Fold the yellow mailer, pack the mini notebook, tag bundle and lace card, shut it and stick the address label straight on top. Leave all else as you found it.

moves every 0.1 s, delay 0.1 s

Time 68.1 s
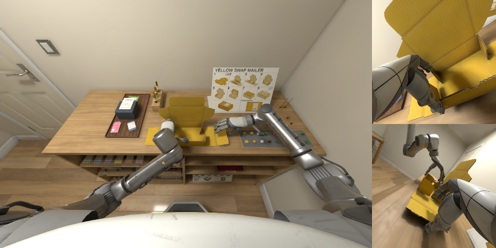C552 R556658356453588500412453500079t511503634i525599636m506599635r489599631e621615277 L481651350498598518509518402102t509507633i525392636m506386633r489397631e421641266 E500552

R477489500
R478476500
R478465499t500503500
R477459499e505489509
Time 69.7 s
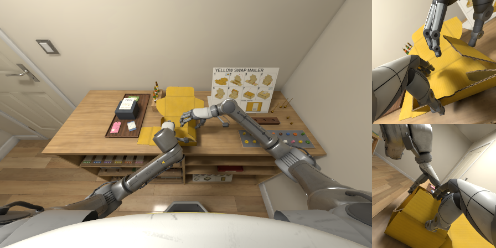C552 R507640357457590501410457500071t512511634i525599636m506599635r489599631e605617292 L481652349498599515509515402103t509509633i525389635m506390635r489390631e421641266 E500552

Rt499496500
Rt500497500 Lt500498501
Lt500497501
hold
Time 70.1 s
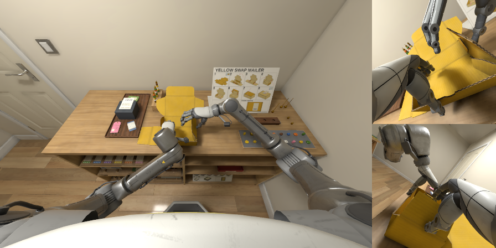C552 R508638356454589500411454501079t511503634i525599636m506599635r489599631e606617291 L481652349498599515509515402103t509509633i525390635m506390635r489390631e421641265 E500552

hold
Rt500499500i500501500m500501500r500501500 L499502500494500499500i500499500m500499500r500499500
L499504501488500499500
L499505502485501499500
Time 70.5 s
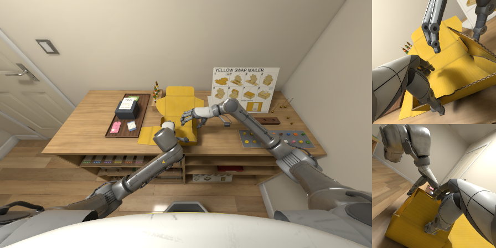C552 R508638356454589500411454501081t511502634i525599636m506599635r489599631e606617291 L481653349499600509509509401103t509508634i525389635m506390635r489389631e423641267 E500552

L499505502485501499500
L500505501485500498500
Rt500501500 L499505501486500498500e508495517
L499505501486501499500e501492521
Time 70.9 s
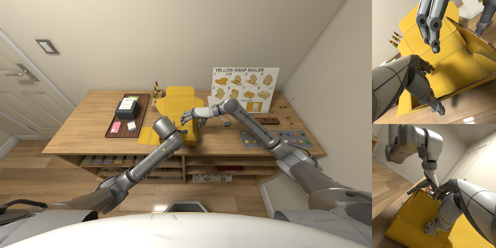C552 R508638356454589500411454501082t510501634i525599636m506600635r489600631e606617291 L481656349501599487509487401103t509508634i525389635m506390635r489389631e427639273 E500552

R502498499t500501500i500499500m500498500r500499500 L499506501486501499500m500499500r500499500e496489523
R518488500500500500500t500501500i500496500m500495500r500495500 L499506501490500499500e496492516
R535476501499500498500t500501500 L499505500495500499500
R543466502499500496500t500500501i500496500m500495500r500495500 L500505499497500500500
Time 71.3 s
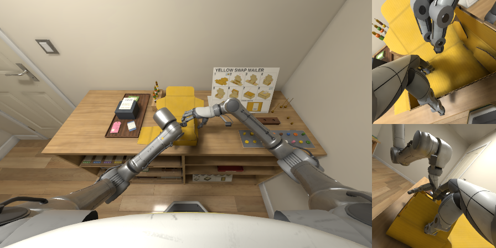C552 R511637356454589499411454501080t510501634i525598636m506597635r489598631e608616290 L481658348502596471508471405103t509509633i525389635m506389635r489388631e427636279 E500552

R538464504498499493500t500499500i500495500m500494500r500494500 L500506499498500500500
R518474512496499490500i500492500m500492500r500492500 Lm501500501
R498486521495499487500t500498500i500490500m500490500r500490500
R487495525494499485500i500490500m500489500r500490500 Lt500499500
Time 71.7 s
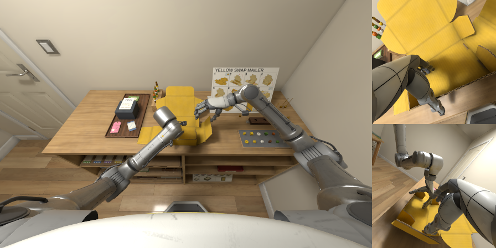C552 R525624360465593496406465502072t510500634i525589636m506588635r489588631e615602299 L481658350502595469508469405104t509509633i525389635m506389634r489388631e426636281 E500552

R485500524495499484500t500499500i500490500m500495500r500495500
R484511523495499485500t500499500i500495500m500495500r500495500 Lt500498500
R483522522495499485500t500501500i500499500m500499500r500496500 Lm501498502
R483527519496499487500t500509501i499496499m500497499 Lt500498501
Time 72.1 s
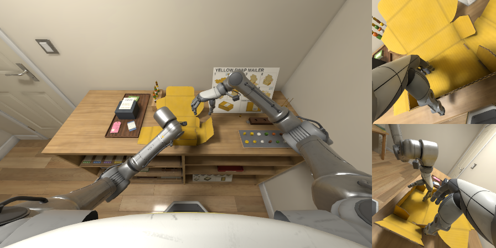C552 R521625369483598488401483502064t510499634i525579636m506580635r489581632e607596310 L481658349502595470508470405103t509509633i525389635m506390635r489388631e427636280 E500552

R486524515498500489500t500500499i500498500m500499500 Lt500498501m502497502
R492515508499500493500t500501499m500498500 Lt500497500
Rt500502499
Rt501507500 Lt501497500m501496500
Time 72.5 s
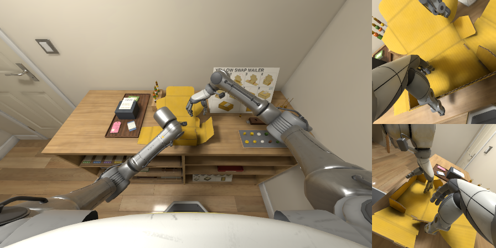C552 R517635375499598482400500502059t511502634i525577636m506577635r489578631e595593318 L481658349502596470508470405101t509507634i525389635m507391636r489388631e427636280 E500552

R500499499t502510500
Rt502511500 L500506497m501495500
Rt502511500
Rt502511501
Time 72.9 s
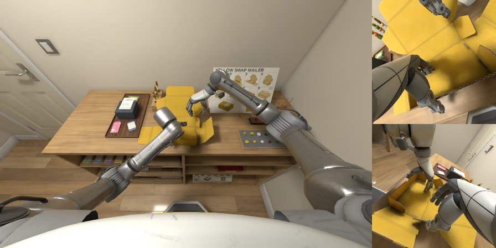C552 R516635375499598483400500502049t512512634i525577636m506577635r489578631e595593318 L481658349502596471508470405100t509506633i525389635m506390635r489388631e427636280 E500552

Rt501506501
R500500499t501505500i500501500m500501500r500501500 Lm502495501
R506513498500498502500 L500506498
R514532497500496505500 L500508498
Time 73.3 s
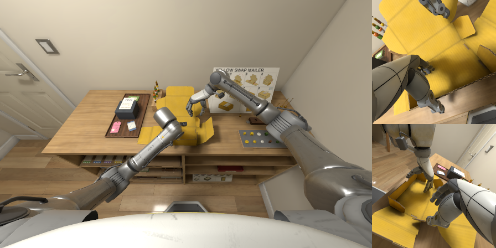C552 R516636375499599483400499501039t514522634i525578636m506577635r489578631e595594317 L481658349502596471508471405100t509506633i525389635m507390635r489388631e427636280 E500552

R514539497500496505500 Lm501494500
R507533497i500498500r500499500
R500520498501500500500t501503500i500495500m500496500r500495500 Lm501493500
R497508499500501498500t501504500i500494500
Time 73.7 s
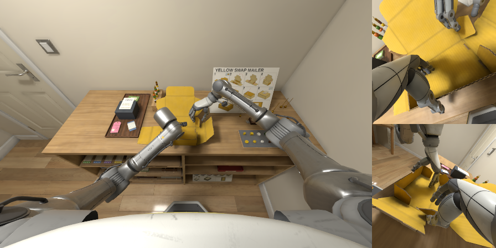C552 R521650374494598483400494497037t514524634i525577636m506577635r489578631e595601314 L481658349502596471508471405100t509506633i525389635m506390635r489388631e426636280 E500552

R496500499500502498500i500494499m500496500r500495500 Lm502492501
R496498499500502498500t501503500i500494499m500496500r500495500
R496499499500502498500t500503500i500495500m500496500r500495500 Lm502491500
R496499500500502498500t500503500m500496500r500495500
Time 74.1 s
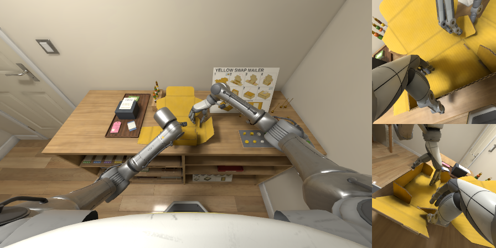C552 R519651374497598483400497500026t515528634i525569635m506572635r489571632e595600314 L481658350502596471508471405100t509506633i525389635m506390636r489388631e427636280 E500552

R496499500500502498500t501503500i500496500m500496500r500494500
R496499500500502497500t501504500i500495500m500496500r500494500
R495499500i500495500m500495500r500494500 Lm502490500
R495499499500501498500t501504500i500495500m501495500r500494500
